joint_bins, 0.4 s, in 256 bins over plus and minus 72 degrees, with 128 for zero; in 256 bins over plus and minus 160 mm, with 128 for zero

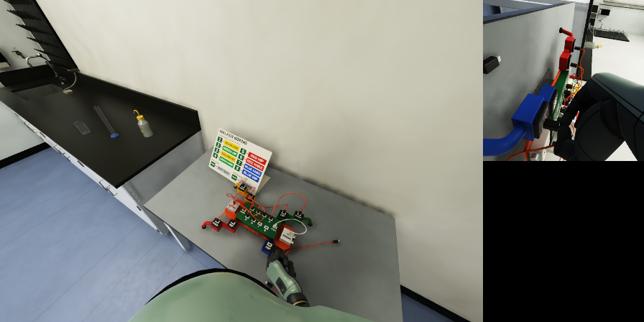R joints 111 -24 123 71 -100 -152, 224 -276 111, 53 -70 -48, 82 57 8, 0, tips 22 49 130, 25 66 132, 8 53 90, -14 49 79. Torso joints 685. Base. Head -24 44. Camera 104 -31 870, 66 -29 -69, -40 -92 0

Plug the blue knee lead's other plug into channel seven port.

129 127 131 129 126 130 7 129 117 127 126 140 128 128 128 128 128 128 128 128 128 128 128 128 128
